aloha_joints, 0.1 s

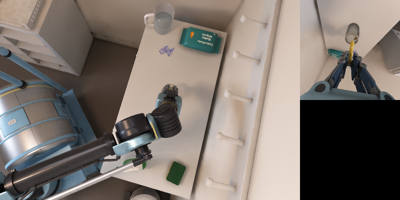R joints -83 17 93 29 70 -61, 236 780 1065, -43 39 -82, -66 -75 -1, 15. Camera 387 601 1934, -18 10 -98, 49 87 0
[-1.452, 0.297, 1.618, 0.507, 1.230, -1.059, 0.12]

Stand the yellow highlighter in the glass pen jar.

[-1.448, 0.294, 1.635, 0.499, 1.230, -1.053, 0.00]
